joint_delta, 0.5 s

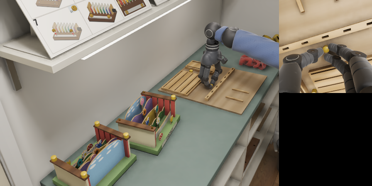R joints 15 27 63 68 -14 -98 -76, 444 -985 850, 0 1 -100, 92 40 1, 5, tips 0 -17 176, 15 16 178, -15 7 176. Torso joints 944. Base. Camera 970 212 1595, -12 -84 -52, -98 19 -7

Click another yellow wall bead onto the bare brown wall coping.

R501501499497500503500509t500495500i500505500m500505500 B500500500
